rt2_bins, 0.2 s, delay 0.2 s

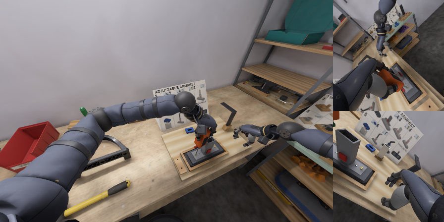R 536 -350 120, 0 0 -100, 87 50 0, 38, tips 15 20 124, 24 73 126, 6 74 125, -10 40 66, -21 39 60. L 454 -114 232, 0 -1 -100, -35 94 -1, 34, tips 23 -22 124, 19 -73 125, 4 -69 125, -12 -66 120, -28 -67 109. Base. Head 7 41. Camera 133 11 646, 75 10 -66, 13 -99 0

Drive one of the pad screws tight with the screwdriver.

0 128 128 128 128 128 128 154 128 128 128 128 128 128 128 128 128 128 128 128 128 128 128 128 128 128 128 128 128 206 126 128 128 128 129 128 128 128 128 128 128 128 128 128 128 128 128 128 128 128
